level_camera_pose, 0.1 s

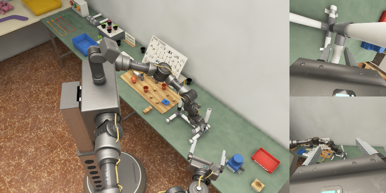R 260 884 472, 37 11 92, 92 7 -38, 110. L 374 1405 906, 39 90 -18, 61 -40 -69, 42. Base. Camera 2294, 0 76 65, 100 0 0
R565721368537511592592507462110 L594851477539590482561460431042 B500500500

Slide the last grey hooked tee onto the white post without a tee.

L591845478
